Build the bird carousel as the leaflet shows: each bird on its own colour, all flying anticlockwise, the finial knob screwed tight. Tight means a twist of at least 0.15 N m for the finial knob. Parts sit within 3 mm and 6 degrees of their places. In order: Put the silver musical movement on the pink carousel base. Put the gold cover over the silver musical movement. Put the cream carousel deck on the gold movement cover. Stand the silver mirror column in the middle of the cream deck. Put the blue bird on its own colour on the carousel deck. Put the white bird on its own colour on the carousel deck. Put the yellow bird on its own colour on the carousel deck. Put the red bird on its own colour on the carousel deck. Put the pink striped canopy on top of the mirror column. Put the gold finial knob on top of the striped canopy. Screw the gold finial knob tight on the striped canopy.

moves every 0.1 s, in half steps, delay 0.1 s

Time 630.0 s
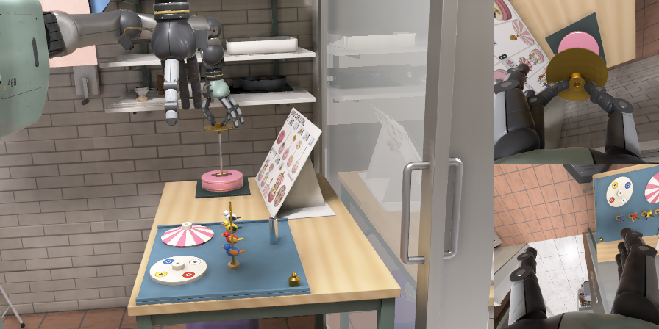C516 R465538481500600500504500600126t500425645i523574647m500574647r477574647e417451424 L469587702503600506408500540022t500521644i523422645m500481646r477422645e406503661

L497512502503498501500i500495498r500495498
L498508497i500494497m500506498r500494497
Li500495498m500508498
Lt500495498i500498499m500509497r500498499
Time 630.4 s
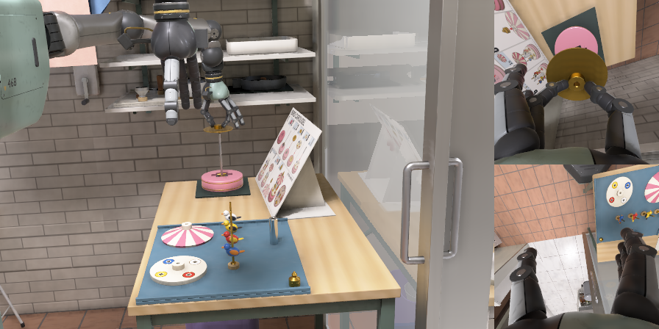C516 R465538481500600500504500600126t500425645i523574647m500574647r477574647e417451424 L469589704503600507408500538023t500521645i523418643m500480647r477418643e406504661

Lt500494498i500502501m500511497r500502501
Lt500493498i500504502m500512496r500504502
Lt500492497i500504502m500513495
L497496495t500491497i500503502m500514495r500503502
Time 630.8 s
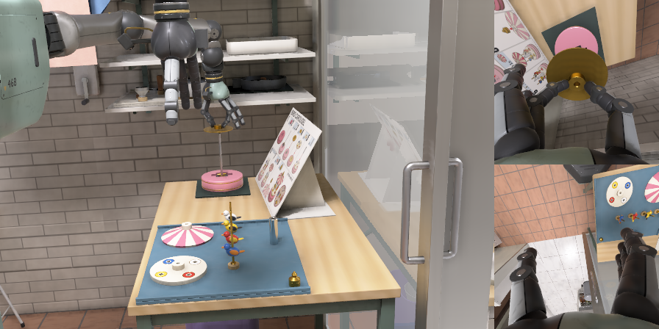C516 R465538481500600500504500600126t500425645i523574647m500574647r477574647e417451424 L469589704503600507408500538022t500521645i523419644m500481646r477420644e406504661

L495496493i500503501r500502501
L495496493r500502501
hold
hold
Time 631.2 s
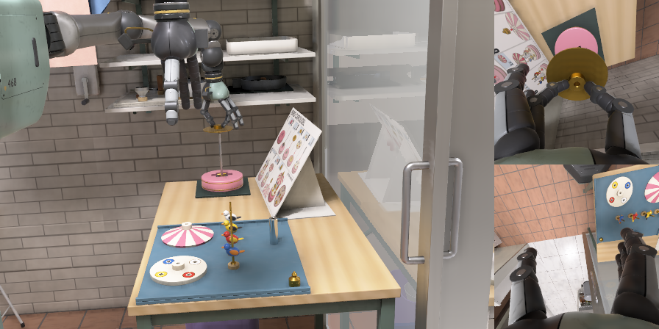C516 R465538481500600500504500600126t500425645i523574647m500574647r477574647e417451424 L469589703503600507408500538022t500521644i523422645m500481646r477422645e405504661

hold
L499498498
L502498499
L502498499501500502500
L500498500
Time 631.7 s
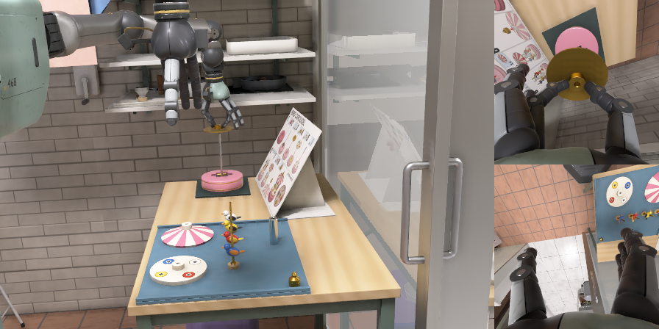C516 R465538481500600500504500600126t500425645i523574647m500574647r477574647e417451424 L470589703502600507408499538022t500521644i523422645m500481646r477422645e407504660

L499498503501500502500
L501500502
L499500498501500502500
L498502497
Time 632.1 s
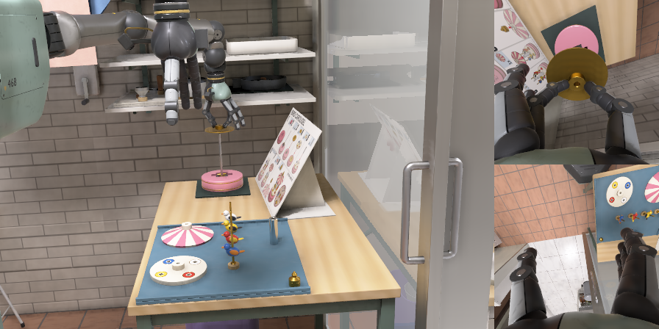C516 R465538481500600500504500600126t500425645i523574647m500574647r477574647e417451424 L470590704501600508408498538022t500521644i523422645m500481646r477422645e410504659

L498502497
L498504497
L496504498
L496504498
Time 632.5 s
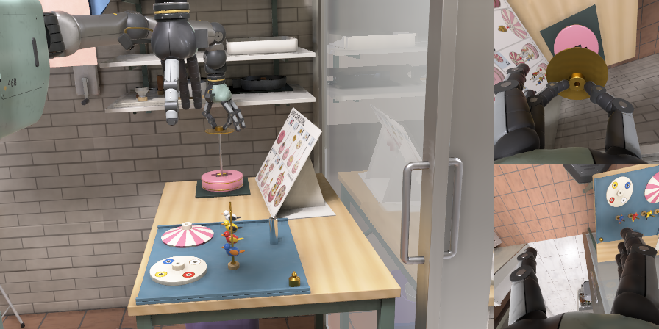C516 R465538481500600500504500600126t500425645i523574647m500574647r477574647e417451424 L470591704501600508408498538022t500521644i523422645m500481646r477422645e410505658

L498504497
L498504497
L498504497
L498504497t500492498m500512496r500501500
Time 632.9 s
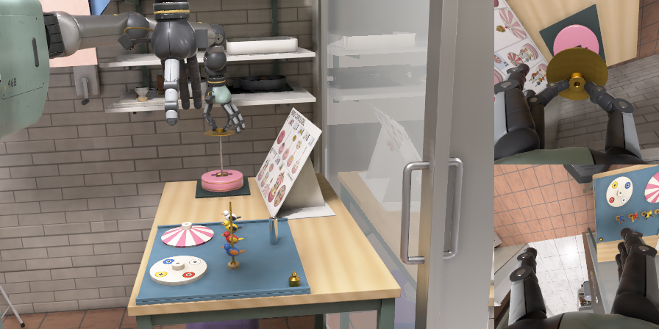C516 R465538481500600500504500600126t500425645i523574647m500574647r477574647e417451424 L471593704501600508408498538022t500521644i523422645m500481646r477422645e411505658

L498506497t500495499m500507498
L495506496t500496499i500497499m500506498r500497499
L495504496i500495498r500494497
Li500494497m500506498r500494497
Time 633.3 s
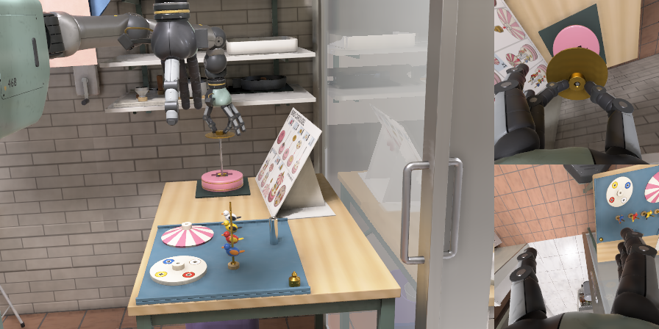C516 R465538481500600500504500600126t500425645i523574647m500574647r477574647e417451424 L470595704501600508408498538023t500521645i523420644m500481646r477420644e410506658

Li500495498r500495497
hold
hold
L496508498508500497500
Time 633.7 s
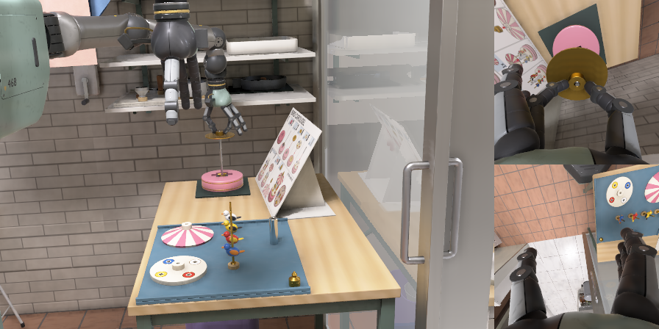C516 R465538481500600500504500600126t500425645i523574647m500574647r477574647e417451424 L470595704501600508408498538023t500521645i523415642m500481646r477415641e410506658

L495522496517500493500i500499499r500499500
L494534495525500490500
L495540493530500487500
L495546493533500485500
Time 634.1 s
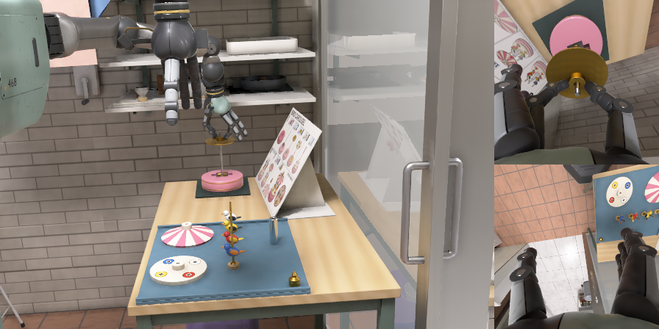C516 R465537481500600500504500600126t500425645i523574647m500574647r477574647e417451424 L470603704508596528407497538023t500521645i523414641m500481646r477414641e399508664

L497548492533500485500t500495498m500508497
L497550492531502486500t500494498i500503501m500509497r500502501
L497550492530502487500t500494498i500505503m500508497r500503502
L495550496520500491500t500494499i500506503m500507498r500504502
